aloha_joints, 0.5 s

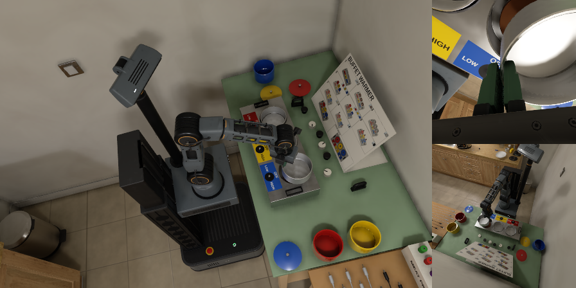R joints 12 -2 115 0 67 -64, 402 -75 1021, -1 0 -100, 78 -62 0, 6. Torso joints 428. Base. Camera 221 -650 2240, -5 51 -86, 97 -20 -17
[0.215, -0.030, 2.000, -0.003, 1.178, -1.113, 0.06, 0.428, 0.000, 0.000, 0.000]

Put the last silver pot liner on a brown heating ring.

[0.160, -0.037, 2.058, 0.004, 1.130, -1.054, 0.00, 0.428, 0.000, 0.000, -0.001]
